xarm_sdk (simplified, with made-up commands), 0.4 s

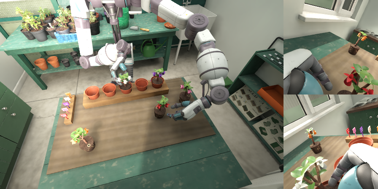R 516 116 128, 65 44 -62, 54 -84 -3, 14, tips 21 34 153, 23 83 155, 9 54 93. L 733 413 103, -38 -66 -64, -87 49 1, 22, tips 21 -28 153, 22 -87 155, 9 -54 93. Base. Camera 1141 252 733, -64 -2 -76, -1 100 -1
right.set_servo_cartesian([516.1, 116.0, 128.3, -177.7, -51.3, 31.1])
right.set_gripper_position(103)
right.move_thumb(21.0, 33.5, 152.7)
right.move_index(22.8, 82.6, 154.7)
right.move_middle(8.9, 54.1, 92.7)
left.set_servo_cartesian([733.4, 413.1, 103.3, 179.1, -50.0, -119.0])
left.set_gripper_position(157)
left.move_thumb(21.3, -28.4, 153.2)
left.move_index(22.4, -87.1, 154.8)
left.move_middle(8.8, -54.5, 92.8)
base.move(0.0, 0.0, 0.0)

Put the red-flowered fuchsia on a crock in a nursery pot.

right.set_servo_cartesian([474.3, 82.0, 184.9, -177.5, -51.3, 31.7])
right.set_gripper_position(124)
right.move_thumb(21.1, 30.2, 153.2)
right.move_index(22.1, 85.4, 154.7)
right.move_middle(8.9, 54.2, 92.4)
left.set_servo_cartesian([733.0, 412.7, 103.4, 179.1, -50.0, -119.0])
left.set_gripper_position(158)
left.move_thumb(21.3, -28.5, 153.2)
left.move_index(22.3, -86.9, 154.9)
left.move_middle(8.8, -54.9, 92.6)
